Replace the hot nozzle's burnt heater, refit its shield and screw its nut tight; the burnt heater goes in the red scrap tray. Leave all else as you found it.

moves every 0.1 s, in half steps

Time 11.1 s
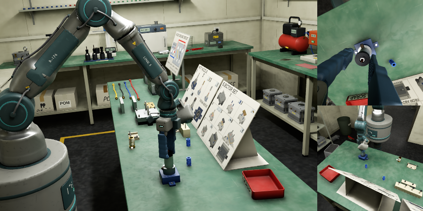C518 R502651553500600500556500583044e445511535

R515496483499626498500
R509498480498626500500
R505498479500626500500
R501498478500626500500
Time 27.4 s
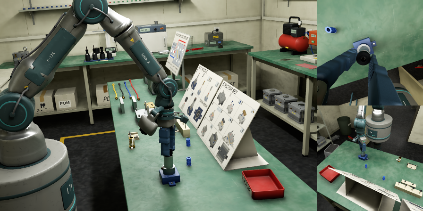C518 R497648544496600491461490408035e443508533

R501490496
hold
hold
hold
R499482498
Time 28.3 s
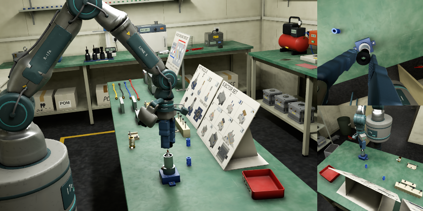C518 R498639546496600492455491411035e439504532

R496480549500588500500
R498496559500604500500
R497502561500606500500
R497504561500606498500
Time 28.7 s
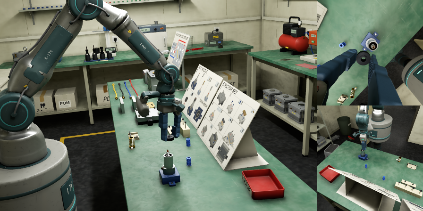C518 R498637557491600495410490459035e439506536

R495504561502606499500
R498504559502606499500
R498502559502606500500
R500504560500606500500
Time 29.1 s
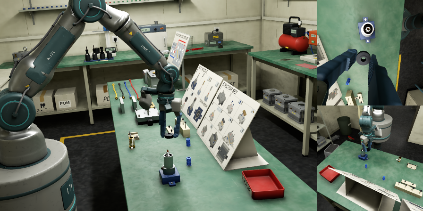C518 R497639569491600503405490531035e440508541

R500506560500606498500
R500516560500606498500
R498526557502604499500
R500554551502592499500
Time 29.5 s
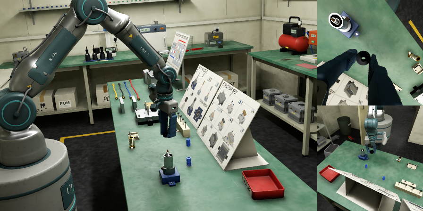C518 R497642582495600508451491587035e440510546

R501580539500574498500
R499598522500544498500
R498598508
R499586498
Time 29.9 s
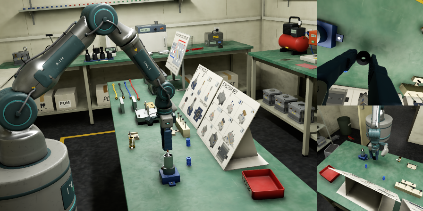C518 R498661588498600509484491598035e447521553

R499570496500500500500
R499552498
R498536500
R497522497
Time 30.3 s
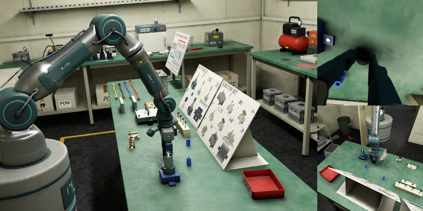C518 R498673588498600509484491598035e452529556

R497514497
hold
hold
R499496498
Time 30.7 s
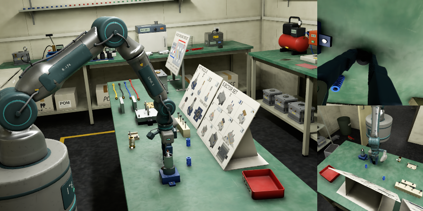C518 R498675588498600509484491598035e453531556

hold
hold
hold
R498498500500500500514
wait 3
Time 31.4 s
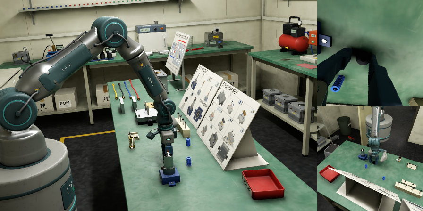C518 R498676588498600509484491598049e453531556

R499494498
R498484500
R497466503
R497436503
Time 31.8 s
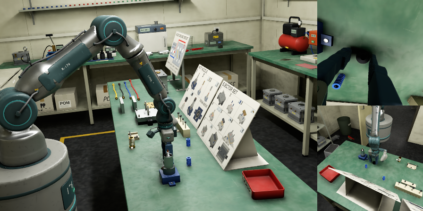C518 R498673588498600509484491598049e452529556

R498410500
R499390498
R498384493
R499386477
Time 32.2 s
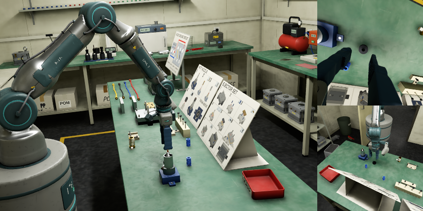C518 R497653588499600509484491598049e444516551

R501398455498500500500
R501428422494500499500
R501456397492500500500
R501480387490500500500
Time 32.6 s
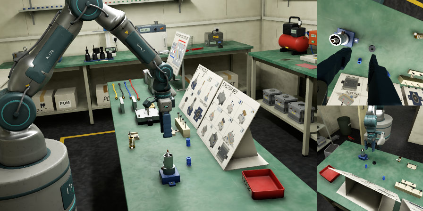C518 R498637574500600506484494599049e437506541

R503492389490500500500
R500514407492500500500
R501534430494500500500
R500558459
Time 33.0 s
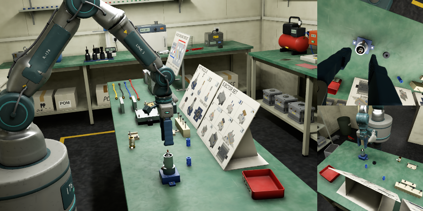C518 R499640556500600502484498599049e438504534

R498570483496500499500
R497566495
R498550500
R499532496500500498500
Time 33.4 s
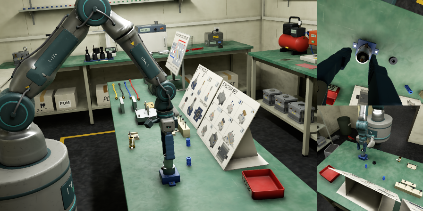C518 R499653553500600500484500599049e445511536

R500520494
hold
R499500498
hold
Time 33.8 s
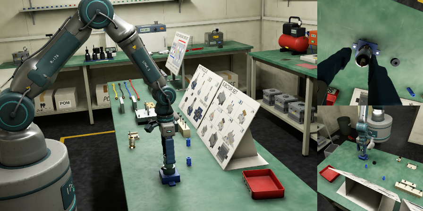C518 R499656553500600500484500599049e447513536

R496498499500500500473
hold
R499498498
hold
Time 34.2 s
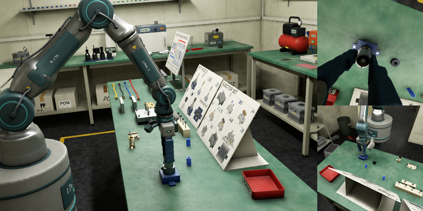C518 R499656553500600500484500599034e447513536

hold
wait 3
R498482500
R498464500
R498440500
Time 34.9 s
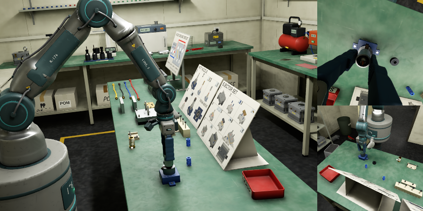C518 R499653553500600500484500599034e445511535

R499428498
R499418498
R500422498
R514436503
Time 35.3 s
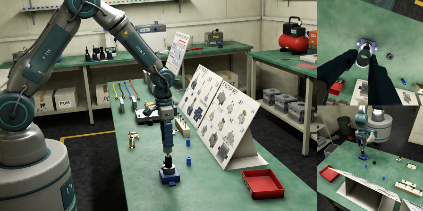C518 R499638553500600500484500599034e437503533

R531458508
R560490515
R581522522
R589554524
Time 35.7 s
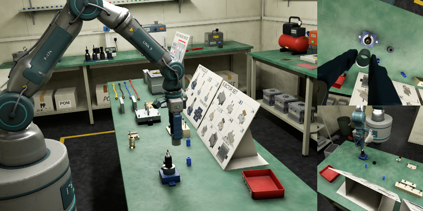C518 R510635556499600500484500599034e442507534

R581574522
R558592514
R533602508
R512598503
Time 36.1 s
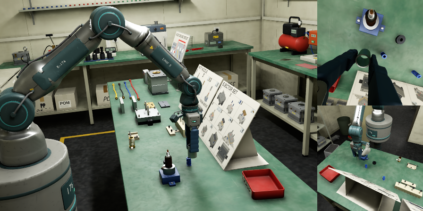C518 R523653559499600500484500599034e456524538

R500582500
R497560497
R497542497
R499528498
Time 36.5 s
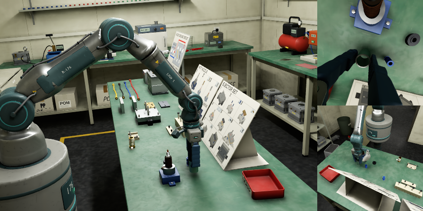C518 R523667560500600500484500599034e461532540

R499518498
R499508498
hold
hold
R498498500500500500514
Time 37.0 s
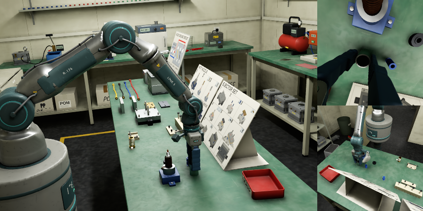C518 R523670560500600500484500599034e462534540

hold
hold
hold
R498490500
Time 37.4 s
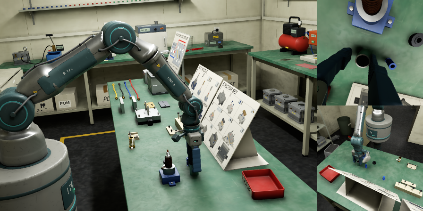C518 R523670560500600500484500599048e462534540

R498478501
R497452503
R498424501
R494400499
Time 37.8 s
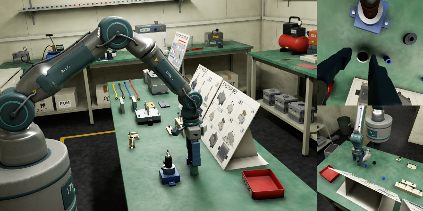C518 R523662560500600500484500599048e459529540

R491386496
R472392489500500500496
R445408482
R420436474
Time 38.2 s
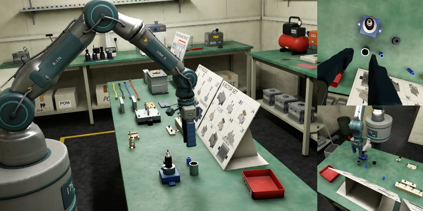C518 R518641559501600500484500599044e448514536

R406464471
R410498472
R430528476
R456552485
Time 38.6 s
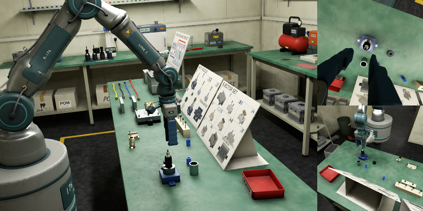C518 R501639554501600500484500599044e439505533

R479568493
R493570496
R499558498
R499538496
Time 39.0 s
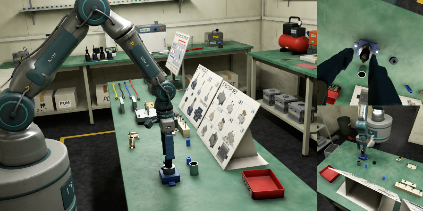C518 R499653553500600500484500599044e445511535

R497524495
R500512494
R499504496
hold
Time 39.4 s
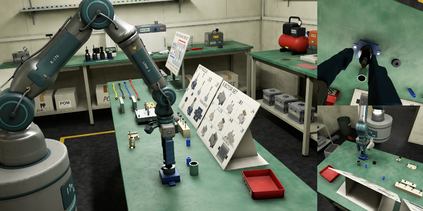C518 R499656552500600500484500599044e447513536

hold
R498498500500500500471
hold
hold
R499496498
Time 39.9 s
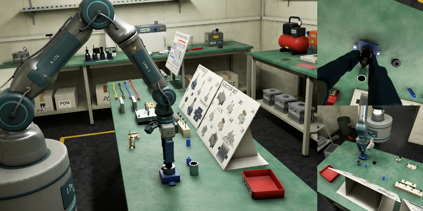C518 R499657552500600500484500599027e447513536

hold
hold
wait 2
R499482498
R499462498
